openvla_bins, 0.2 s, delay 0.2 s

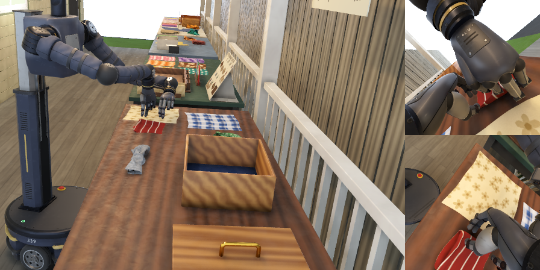R -303 -111 2153, -10 98 -15, 2 16 99, 21, tips 15 29 124, 24 64 125, 6 65 125, -10 40 66, -21 40 59. L -206 -101 2149, -10 99 -13, 2 13 99, 21, tips 15 -29 124, 23 -65 125, 6 -65 125, -10 -41 66, -21 -40 59. Base. Camera 686, 8 -94 -33

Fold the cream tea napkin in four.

128 118 116 148 145 128 56 128 128 128 128 128 128 128 128 128 128 128 128 128 128 128 130 115 128 150 118 126 56 128 128 128 128 128 128 128 128 128 128 128 128 128 128 128 128 128 128
